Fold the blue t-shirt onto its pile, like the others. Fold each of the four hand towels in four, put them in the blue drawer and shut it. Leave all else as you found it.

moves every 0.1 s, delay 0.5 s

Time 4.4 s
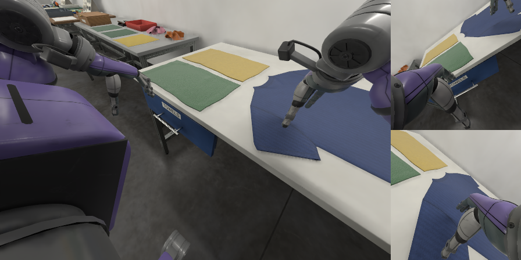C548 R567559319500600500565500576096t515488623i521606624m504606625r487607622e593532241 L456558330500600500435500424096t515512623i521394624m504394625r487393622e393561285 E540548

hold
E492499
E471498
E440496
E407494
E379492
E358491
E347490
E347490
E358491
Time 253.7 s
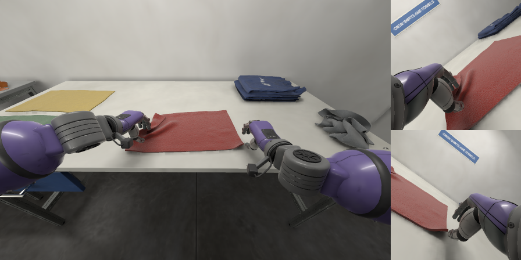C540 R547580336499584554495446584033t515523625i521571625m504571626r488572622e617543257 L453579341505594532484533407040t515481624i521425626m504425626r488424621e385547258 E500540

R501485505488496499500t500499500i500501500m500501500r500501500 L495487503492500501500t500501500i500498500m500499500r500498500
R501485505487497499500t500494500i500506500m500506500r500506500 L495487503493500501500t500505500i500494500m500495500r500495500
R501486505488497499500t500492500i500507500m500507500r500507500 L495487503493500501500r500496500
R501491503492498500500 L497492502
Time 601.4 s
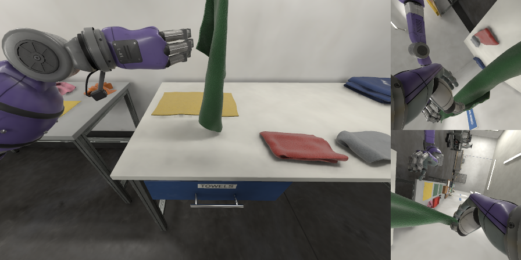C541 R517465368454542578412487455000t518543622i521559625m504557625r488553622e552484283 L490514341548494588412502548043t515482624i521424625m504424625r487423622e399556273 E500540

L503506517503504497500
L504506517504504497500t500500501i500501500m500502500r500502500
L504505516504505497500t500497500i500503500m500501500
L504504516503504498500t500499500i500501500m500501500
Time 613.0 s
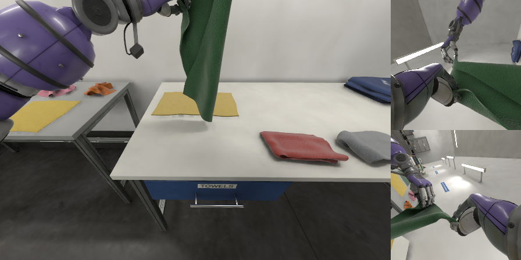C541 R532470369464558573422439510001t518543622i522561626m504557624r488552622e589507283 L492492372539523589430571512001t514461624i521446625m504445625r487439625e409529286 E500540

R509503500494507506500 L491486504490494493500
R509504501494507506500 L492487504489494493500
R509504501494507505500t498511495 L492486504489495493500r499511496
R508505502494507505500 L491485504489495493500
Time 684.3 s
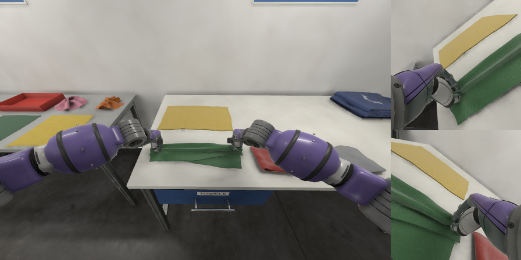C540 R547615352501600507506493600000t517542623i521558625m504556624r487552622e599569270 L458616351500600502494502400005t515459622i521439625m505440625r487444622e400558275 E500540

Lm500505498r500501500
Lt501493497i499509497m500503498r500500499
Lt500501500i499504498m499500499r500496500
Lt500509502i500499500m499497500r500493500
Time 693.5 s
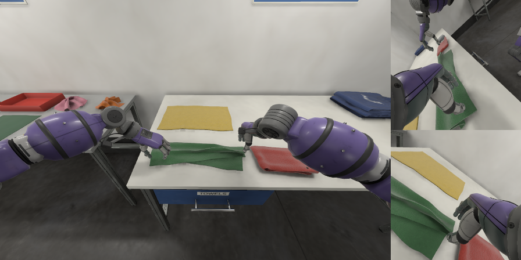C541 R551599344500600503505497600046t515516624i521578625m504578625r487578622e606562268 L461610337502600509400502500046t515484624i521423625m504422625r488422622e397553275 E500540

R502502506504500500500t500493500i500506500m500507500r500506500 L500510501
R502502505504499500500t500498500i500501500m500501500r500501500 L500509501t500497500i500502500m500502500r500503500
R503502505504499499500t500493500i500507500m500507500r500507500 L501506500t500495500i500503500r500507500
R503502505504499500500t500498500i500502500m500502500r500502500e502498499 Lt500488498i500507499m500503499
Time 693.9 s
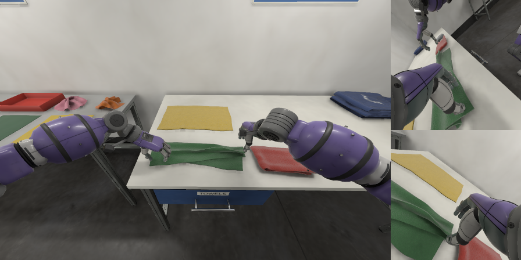C541 R552600347500600509504491600055t515512624i521582625m504582625r487583622e606563267 L461615337502600509400502501046t515484624i521423625m504422625r488422622e398555275 E500540

R502502506504500500500t500493500i500507500m500507500r500507500 Lt501481496i500511498m500506499r500506500
R502502505504500500500t500498500i500502500m500502500r500502500 Lt502481496i500511498m500507499r500504500
R502502505504499500500t500493500i500507500m500507500r500507500 Lt501486496i500509498m500506499r500505500
R503501505504499500500t500497500i500502500m500502500r500503500 Lt501491498i500507499m500506499r500506500
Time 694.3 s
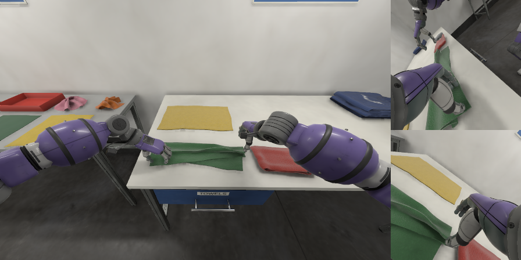C541 R553600349500599514503486599065t515507624i521587626m504587625r487587622e607563266 L461618338502600509400502501045t515483625i521423625m504423625r488423622e399557275 E500540

R503501506504500500500t500492500i500507500m500507500r500508500 Li500506499m500505499r500506500
R502502506504500500500t500497500i500502500m500503500r500503500 Lm500504500
R502502505504499500500t500493499i500504500m500507500r500507500 L499501500t500496499i500504499m500504500r500504500
R502502505504499500500t500497500i500503500m500504500r500503500 Lt500496499r500504500
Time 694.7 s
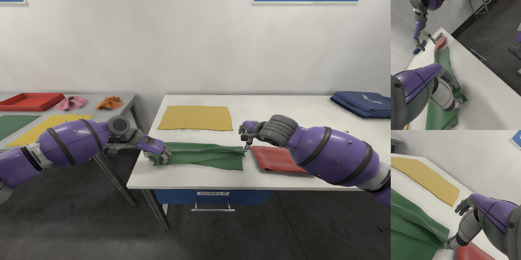C541 R554601352500598520502480598076t515501624i521593626m504593626r487593622e607563265 L461618337502600509400502501017t516464621i521434624m504430624r488429622e399557275 E500540

R503502505504499500500t501494499i500507499m500507500r500507500 Lt500495499i500505500m500504500
R502503505503500500500 Lt500494499r500503500
R501506504502500500500 Li499506499m500503500r500503500
R500511502 Lt500492497i499507498m500504499r500504500
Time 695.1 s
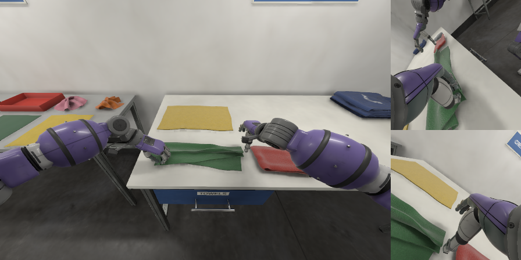C540 R555602354500597526502474597089t515494624i521599626m504599626r487600622e608564264 L461618337502600509400502501007t517459620i521440623m504435623r488435622e399557275 E500540

R500513501t500499500 Lm500504499
R500513501 Lt501491497i500508498r500503500
R500513501
R499513500 Lm500503500r500502500
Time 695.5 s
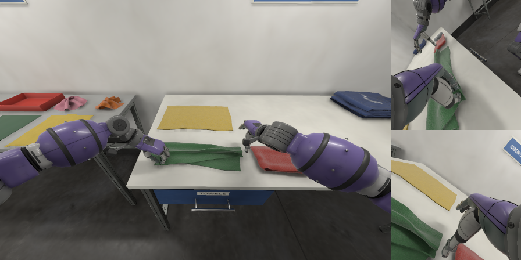C540 R556602357500595530501470595096t515489623i521604625m504606626r487607622e607565263 L461618337502600509400502501004t516458621i521441624m504438624r488439622e399557275 E500540

R499510501 Lt501490496i500509497r500503499
R500506503
R500504503 Lm500503499
R500505502 Lt500489496r500502500
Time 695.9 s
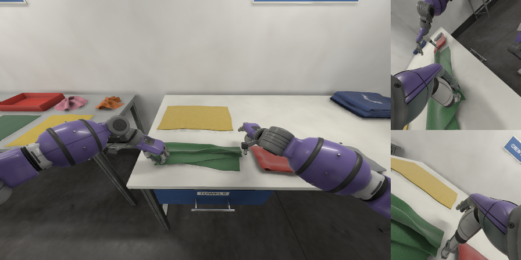C540 R556608357500595531501469595096t515487623i521604625m504606626r487607622e606568262 L461618337502600509400502501002t516458621i521441624m504441623r487442622e399557275 E500540

R500505502 Li499509497
R500504502
R500503502 Li499510497m500503499
Lr500502500
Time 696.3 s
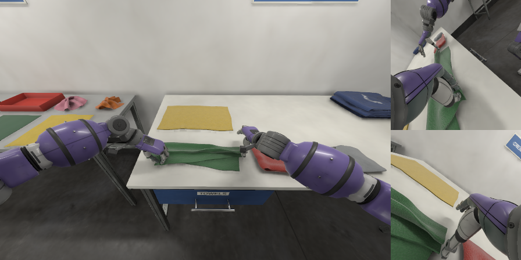C540 R556611358500595531501469595096t515488623i521604625m504606626r487607622e605569263 L461618337502600509400502501001t517458621i521442624m504442624r487443622e399557275 E500540

Lt501489496
Lt501488496m501503499
R500499500501500500500
R500495498504500500500 Lt501488495i500511496m500504499r501502499
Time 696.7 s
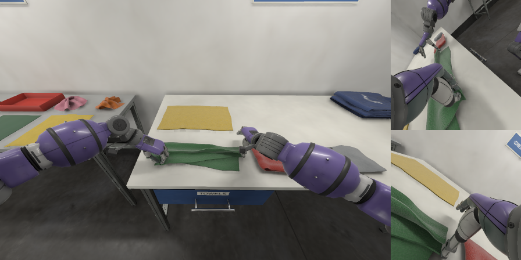C540 R556613359500595531501469595096t515488623i521604625m504606626r487607622e605570263 L461618337502600509400502501001t516458622i521442625m504443624r487444622e399557275 E500540

R499491496507500499500 Lt501488495
R499489495509500500500
R499490496509500500500e505500491 Lr500502500
R499489496510500500500
R498490496509500500500 Lt500487495
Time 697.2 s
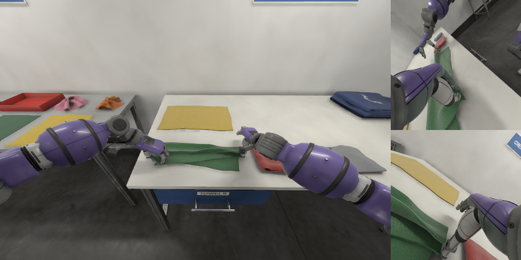C540 R556613359500595532501468595096t515488623i521604625m504606626r487607622e605570262 L461618337502600509400502501000t516458622i520442625m504443624r487444622e399557275 E500540

R497495497506500500500
R495500500 Lm501504498
R493502502 Li499512496r500502499
R493503502
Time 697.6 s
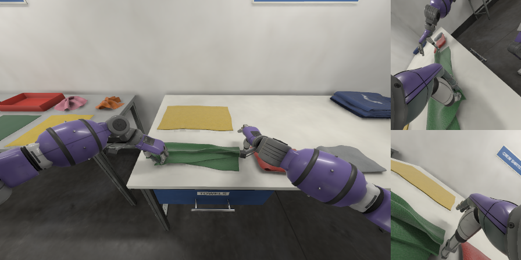C540 R555609357500590544500456590096t515488623i521604625m504606626r487607622e607571258 L461618338502600509400502501000t517458622i521442625m504444624r488445622e399557275 E500540

R495504501
R498506501
R500507502
R500507502
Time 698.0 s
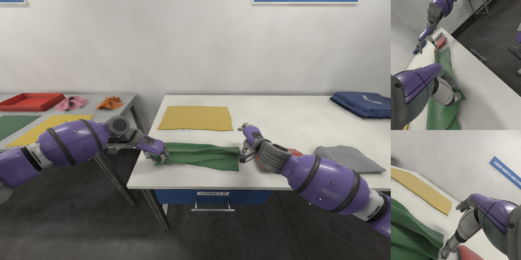C540 R554607357500586550500450586096t515488623i521604625m504606626r487607622e606573257 L461618338502600509400502501000t517457622i521442625m504444624r487446622e399557275 E500540

R500506501
R500506500
R501504498
R501501495
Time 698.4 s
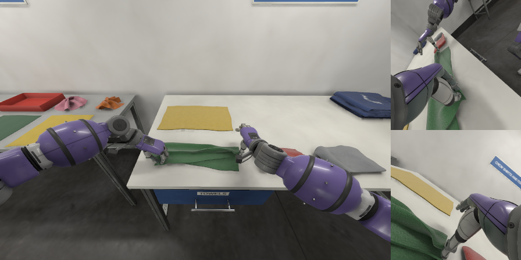C540 R552609357500586550500450586096t515488623i521604625m504606626r487607622e605575258 L461618338502600509400502501000t517458622i521442625m504444624r487447622e399557275 E500540

R502500493
R502500492
R501500491
R501500490
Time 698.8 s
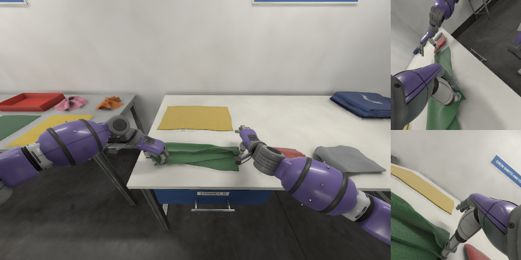C540 R552611358500586550500450586096t515488623i521604625m504606626r487607622e605576257 L461618338502600509400502501000t517458622i521442625m504444624r487447622e399557275 E500540

R500501489
R500500489
R500500488e506496495
R500500489
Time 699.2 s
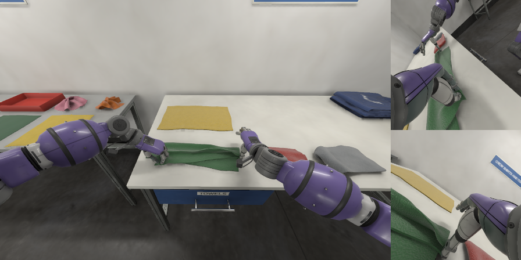C540 R553611354500586550500450586096t515488623i521604625m504606626r487607622e606575255 L461618338502600509400502501000t517458622i521442625m504444624r487447622e399557275 E500540

R500500493
hold
hold
hold
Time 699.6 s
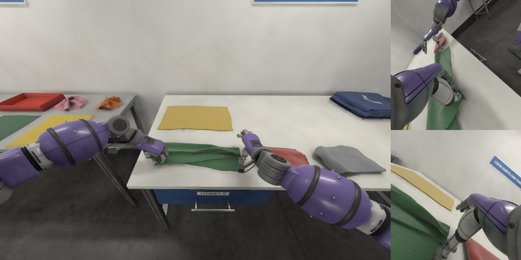C540 R553611350500586550500450586096t515488623i521604625m504606626r487607622e608574252 L461618338502600509400502501000t517458622i521442625m504444624r487447622e399557275 E500540

R499497506
R499494510
R499492512
R499492512
